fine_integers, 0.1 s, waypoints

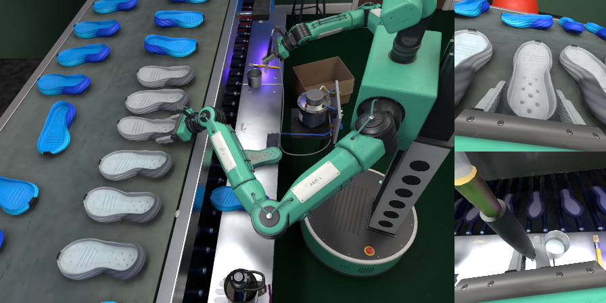R 602 -284 902, 74 30 -60, 39 -92 2, 15. L 751 374 1056, 90 16 -40, 18 -98 0, 85. Base. Camera 151 981 1920, 32 -53 -78, -92 -38 -11
60241,-28428,90202,-26198,-5447,-13124,1467,75082,37357,105585,-25436,-2331,-16590,8512,0,0,0

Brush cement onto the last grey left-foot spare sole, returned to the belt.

60245,-28467,90223,-26315,-5451,-12985,29,75016,37345,105628,-25316,-2420,-16607,7512,37,19,0
